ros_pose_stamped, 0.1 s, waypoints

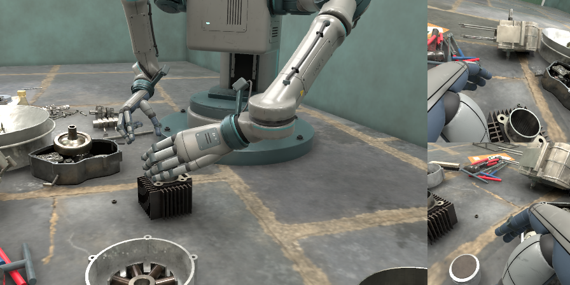R 389 -114 100, 22 55 -81, 93 -37 0, 74, tips 15 3 122, 24 92 122, 6 92 123, -9 31 78, -18 32 71. L 580 101 141, -47 -60 -65, -79 62 0, 93, tips 15 26 115, 21 -118 110, 4 -120 114, -13 -121 110, -29 -115 87. Camera 1218 459 420, -87 -38 -32, -41 91 2
right_pose: {position: {x: 0.3888, y: -0.1136, z: 0.0999}, orientation: {x: -0.786, y: -0.535, z: -0.257, w: 0.173}}
right_gripper: {position: 0.0738}
right_thumb: {thumb_x: 0.0151, thumb_y: 0.0030, thumb_z: 0.1222}
right_index: {index_x: 0.0237, index_y: 0.0916, index_z: 0.1224}
right_middle: {middle_x: 0.0061, middle_y: 0.0921, middle_z: 0.1230}
right_ring: {ring_x: -0.0087, ring_y: 0.0313, ring_z: 0.0783}
right_little: {little_x: -0.0184, little_y: 0.0320, little_z: 0.0706}
left_pose: {position: {x: 0.5796, y: 0.1009, z: 0.1407}, orientation: {x: 0.398, y: -0.815, z: 0.184, w: 0.379}}
left_gripper: {position: 0.0931}
left_thumb: {thumb_x: 0.0146, thumb_y: 0.0259, thumb_z: 0.1147}
left_index: {index_x: 0.0213, index_y: -0.1184, index_z: 0.1098}
left_middle: {middle_x: 0.0039, middle_y: -0.1197, middle_z: 0.1138}
left_ring: {ring_x: -0.0125, ring_y: -0.1207, ring_z: 0.1098}
left_little: {little_x: -0.0290, little_y: -0.1153, little_z: 0.0875}

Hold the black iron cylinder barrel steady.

right_pose: {position: {x: 0.3847, y: -0.1092, z: 0.0889}, orientation: {x: -0.786, y: -0.535, z: -0.256, w: 0.175}}
right_gripper: {position: 0.0732}
right_thumb: {thumb_x: 0.0152, thumb_y: 0.0031, thumb_z: 0.1222}
right_index: {index_x: 0.0236, index_y: 0.0921, index_z: 0.1225}
right_middle: {middle_x: 0.0061, middle_y: 0.0923, middle_z: 0.1230}
right_ring: {ring_x: -0.0086, ring_y: 0.0311, ring_z: 0.0773}
right_little: {little_x: -0.0174, little_y: 0.0324, little_z: 0.0700}
left_pose: {position: {x: 0.5762, y: 0.0934, z: 0.1254}, orientation: {x: 0.397, y: -0.816, z: 0.183, w: 0.379}}
left_thumb: {thumb_x: 0.0148, thumb_y: 0.0269, thumb_z: 0.1142}
left_index: {index_x: 0.0213, index_y: -0.1186, index_z: 0.1097}
left_middle: {middle_x: 0.0039, middle_y: -0.1203, middle_z: 0.1135}
left_ring: {ring_x: -0.0127, ring_y: -0.1208, ring_z: 0.1094}
left_little: {little_x: -0.0289, little_y: -0.1157, little_z: 0.0879}
